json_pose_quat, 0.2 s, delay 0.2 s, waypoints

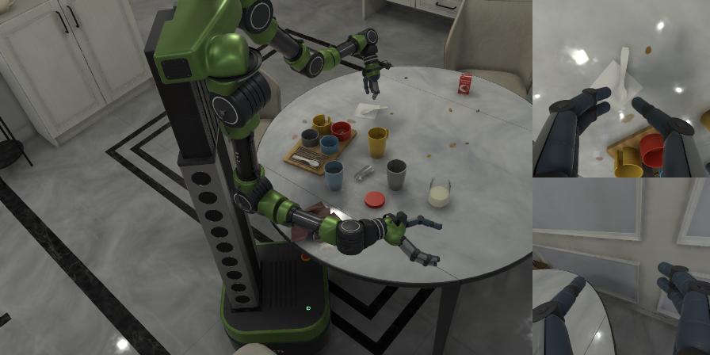R 554 -395 1030, 92 -28 -26, -29 -96 0, 100, tips 0 -59 145, 12 58 146, -12 58 146. L 503 538 850, 0 0 -100, 25 -97 0, 28, tips 0 23 145, 12 -22 147, -12 -22 147. Base. Camera 277 -1228 2188, -12 70 -71, 99 2 -15
{"right": {"position": [0.554, -0.395, 1.030], "rotation": [0.091, 0.784, -0.117, 0.603], "gripper": 0.100, "thumb": [0.000, -0.059, 0.145], "index": [0.012, 0.058, 0.146], "middle": [-0.012, 0.058, 0.146]}, "left": {"position": [0.503, 0.538, 0.850], "rotation": [0.000, 0.992, 0.125, -0.001], "gripper": 0.028, "thumb": [0.000, 0.023, 0.145], "index": [0.012, -0.022, 0.147], "middle": [-0.012, -0.022, 0.147]}, "base": [0.000, 0.000, 0.000]}

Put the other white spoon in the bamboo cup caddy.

{"right": {"position": [0.554, -0.395, 1.002], "gripper": 0.099}, "left": {"position": [0.504, 0.538, 0.823], "rotation": [0.002, 0.993, 0.121, -0.002], "index": [0.012, -0.022, 0.146], "middle": [-0.012, -0.022, 0.146]}}
